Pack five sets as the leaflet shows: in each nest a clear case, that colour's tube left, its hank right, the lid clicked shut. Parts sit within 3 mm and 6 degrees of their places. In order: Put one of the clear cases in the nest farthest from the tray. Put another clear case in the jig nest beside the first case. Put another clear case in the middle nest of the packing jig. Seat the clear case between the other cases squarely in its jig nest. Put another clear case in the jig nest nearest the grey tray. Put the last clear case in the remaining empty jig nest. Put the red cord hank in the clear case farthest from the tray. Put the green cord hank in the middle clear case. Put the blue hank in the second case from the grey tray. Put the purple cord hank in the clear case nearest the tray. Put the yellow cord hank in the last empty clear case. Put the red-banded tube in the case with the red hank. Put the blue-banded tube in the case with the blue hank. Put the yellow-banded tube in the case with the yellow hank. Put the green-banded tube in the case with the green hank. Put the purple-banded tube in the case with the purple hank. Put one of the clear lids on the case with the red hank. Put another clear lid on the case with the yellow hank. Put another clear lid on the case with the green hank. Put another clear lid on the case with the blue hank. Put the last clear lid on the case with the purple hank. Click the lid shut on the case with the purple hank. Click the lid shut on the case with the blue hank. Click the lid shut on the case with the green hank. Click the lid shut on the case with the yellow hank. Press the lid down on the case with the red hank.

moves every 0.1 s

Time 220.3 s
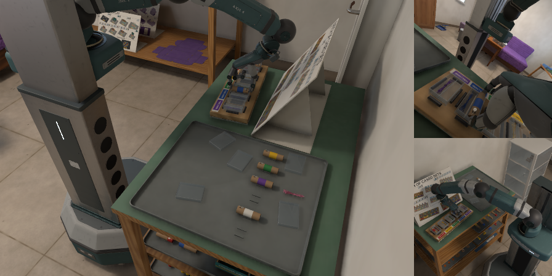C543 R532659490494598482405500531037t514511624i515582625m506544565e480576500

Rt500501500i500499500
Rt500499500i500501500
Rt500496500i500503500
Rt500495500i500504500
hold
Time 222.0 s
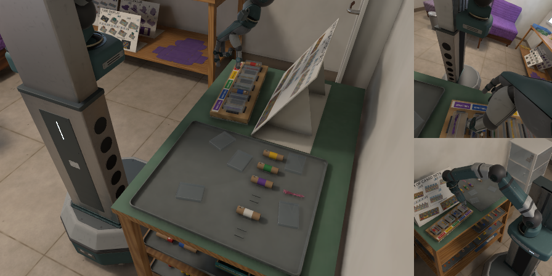C543 R518630482500591458430530565045t515506624i515587625m506544574e461541498

R495487484489526490500
R497489484490526490500
R498491483490527490500
R500493482491527490500
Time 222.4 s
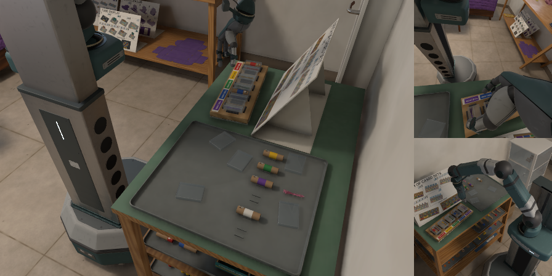C543 R517626474494584446463548580045t515506624i515587625m506544574e454534496

R501494482492527490500
R502496482493527490500
R503496482494528490500
R504498482494528490500
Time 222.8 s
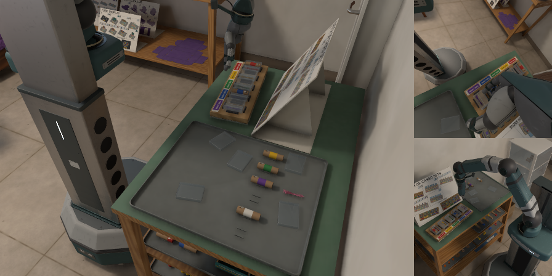C543 R517624467483580443503559581045t515506624i515587625m506544574e450531493

R505499481495528489500
R505500480496527489500
R506500480496527489500
R506502480497528489500
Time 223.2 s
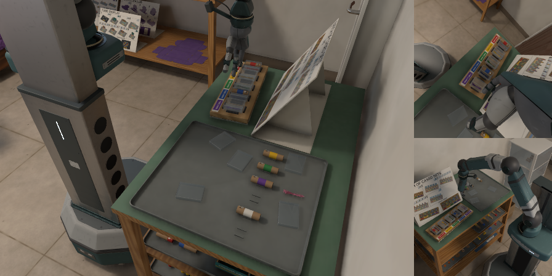C543 R519624459473580447542559568045t515506624i515587625m506544574e447529490

R507502479498528488500
R508503479498527488500
R509504478499527488500
R509506478500527487500
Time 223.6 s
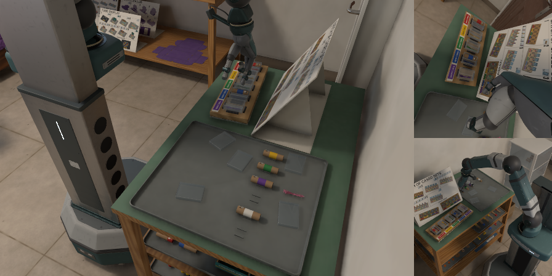C543 R523626450467585458574551544045t515506624i515587625m506544574e446529487

R510508477500527487500
R511509476501527486500
R512510475502527486500
R513513474502526486500
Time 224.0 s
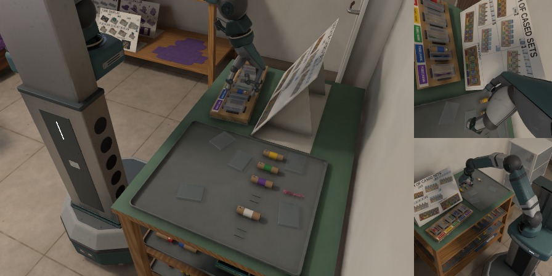C543 R527630441470591472593534512045t515506624i515588625m506544574e446530483

R514516473503526485500
R517519471503526484500
R520524470504525484500
R525532467504524484500
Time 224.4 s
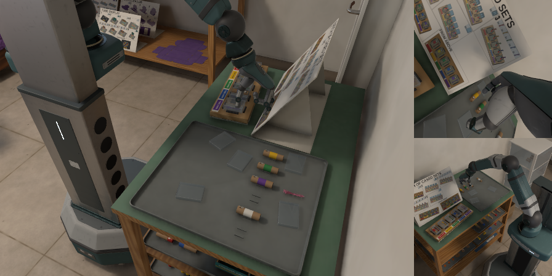C543 R535639430483598486596514477045t515506624i515588625m506544574e449535477

R529538466504521485500
R531541468503516488500
R528538474502510491500
R521528484501505495500
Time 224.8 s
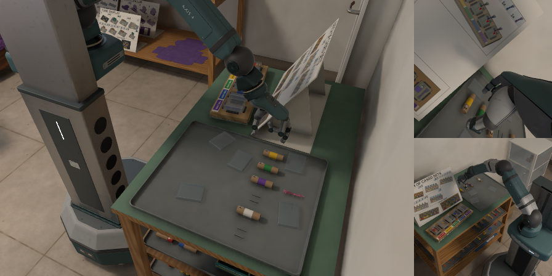C543 R548654418495600493591502458045t515506624i515588625m506544574e459550469

R513518491500502497500
R507509496
R503505498
R501502499
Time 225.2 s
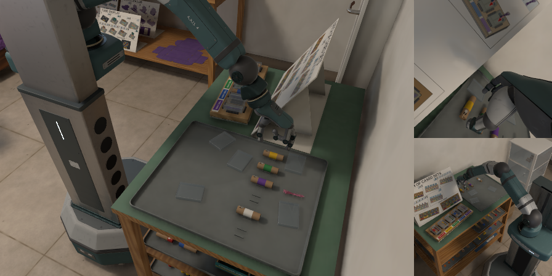C543 R550658416497600493590500457045t515506624i515588625m506544574e462556467

hold
R500501500
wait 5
R500500501
hold
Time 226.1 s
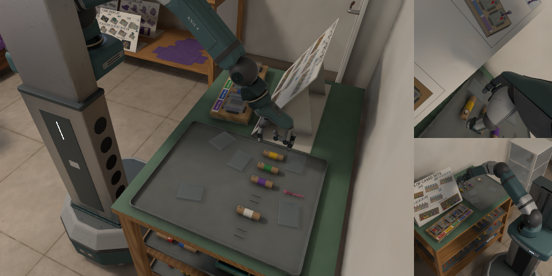C543 R550658417497600493590500457045t515506624i515588625m506544574e462556467

hold
R500501500
R501509499
R501518498
R501522499
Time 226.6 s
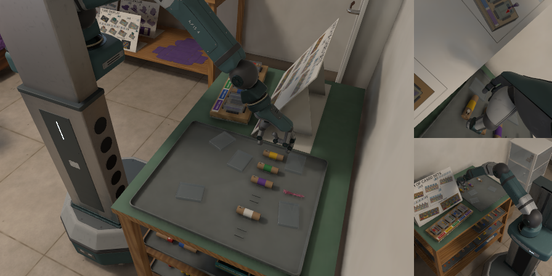C543 R551662416497600493590500457045t515506624i515588625m506544574e463558466

R500520500
R498511501
R496505501
R497502501
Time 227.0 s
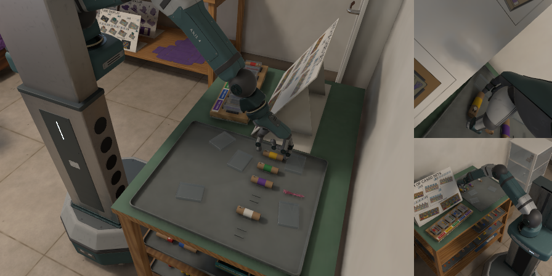C543 R550667416497600493590500457045t515506624i515588625m506544574e464561465

R498503501t500505500i500494500
R499502501
Rt500505500i500494500
Rt500504500i500496500
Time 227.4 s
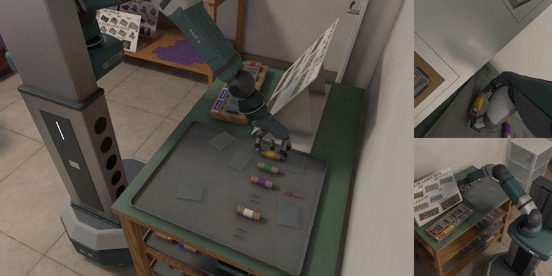C543 R550668417497600493590500457038t515510624i515582625m506544574e464561465

Rt500502500
Rt500506500i500493500m500500497
R500498500
R500490500t501507500i501493500m500500497
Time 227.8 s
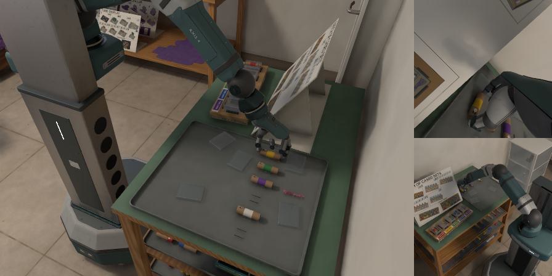C543 R550668417497600493590500457037t515510624i515581625m506544572e464561466

R497480502500499501500t501508500m500500497
R486470510499497502500m500500497
R475463519498495504500m500500497
R467460529497489508500
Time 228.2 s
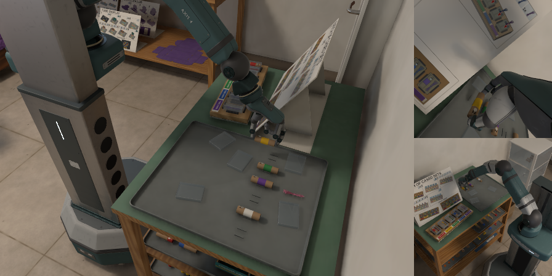C543 R543655422494599491592502462037t515511625i516581625m506544568e459550469

R465462536496483513500m500500497
R469468537496478516500
R474474534496475517500
R479480531496474517500m500501498
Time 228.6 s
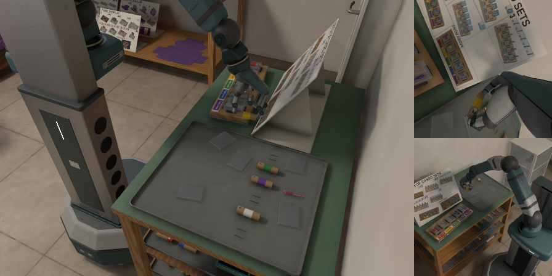C543 R530643435478595479597521491037t515511625i516581625m506544565e450535478

R482484530497474516500
R484486529497474516500
R486489528498473515500
R488491527498472515500
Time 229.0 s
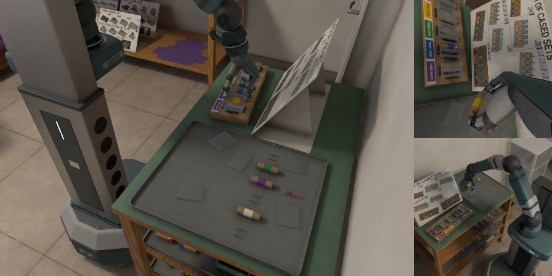C543 R523637446469589465588540525037t515511625i516581625m506545564e447531483

R489492526499472514500
R490493525500473514500
R490494524500473513500
R491496524501472513500
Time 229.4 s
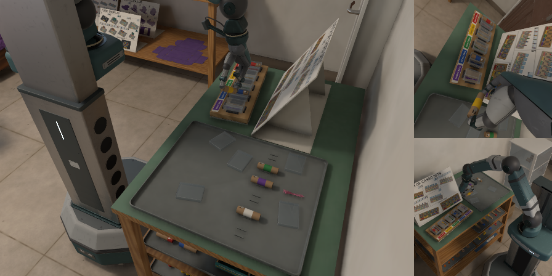C543 R519634455470583452563555555037t515511625i516581625m506545564e447530487

R491496523501472513500
R492497522502472512500
R493498521503472512500
R494499521503472511500
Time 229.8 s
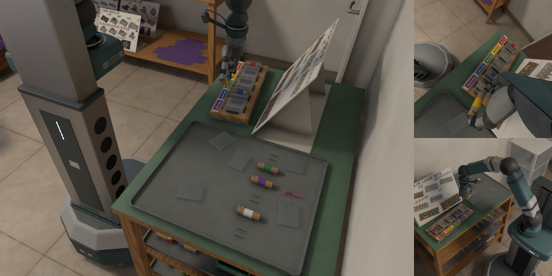C543 R516633464477580444527560575037t515511625i516581625m506545564e448530491

R494499521504472511500
R494499520505473511500
R496500519506473511500
R497501518506473511500
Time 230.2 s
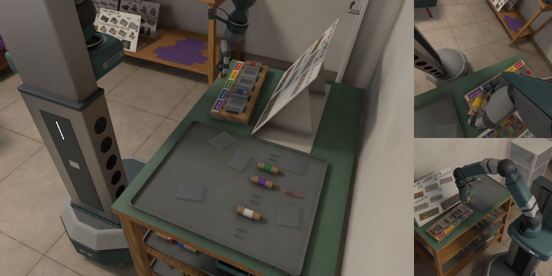C543 R514633472488581443487556582037t515511625i516581625m506545564e451531494

R497502519507473511500
R498503518508473511500
R499504518509473511500
R501505517509474510500
